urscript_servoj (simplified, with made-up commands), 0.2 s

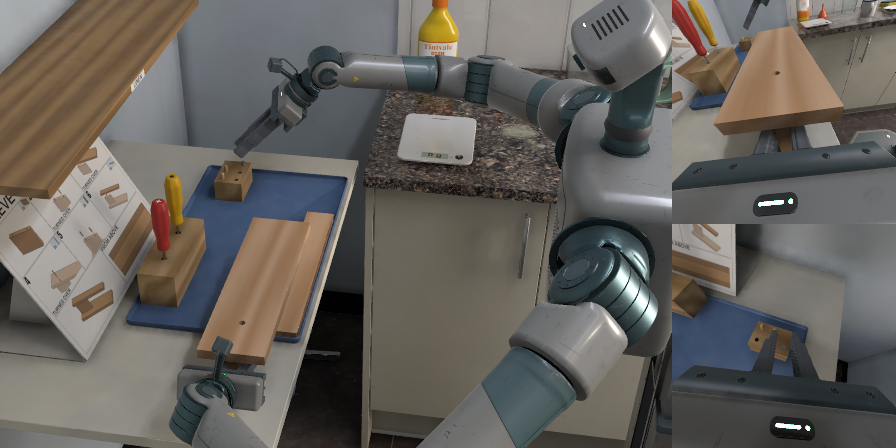R joints 57 60 -50 87 -112 54 7, 783 -472 99, 69 17 -71, 24 -97 0, 25. L joints 49 46 -60 93 -58 52 -70, 610 104 31, 4 -91 -42, -100 -4 0, 18. Torso joints 740. Base. Camera 201 1258 1136, 17 -81 -56, -98 -21 0
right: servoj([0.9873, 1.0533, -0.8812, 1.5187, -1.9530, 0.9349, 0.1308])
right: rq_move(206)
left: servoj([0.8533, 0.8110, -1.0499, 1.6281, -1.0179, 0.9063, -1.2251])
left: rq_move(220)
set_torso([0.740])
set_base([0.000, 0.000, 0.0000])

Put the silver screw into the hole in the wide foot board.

right: servoj([0.9807, 1.0511, -0.8831, 1.5150, -1.9797, 0.9276, 0.1562])
left: servoj([0.8523, 0.8082, -1.0516, 1.6256, -1.0186, 0.9073, -1.2264])
left: rq_move(255)
set_base([0.000, 0.000, 0.0002])
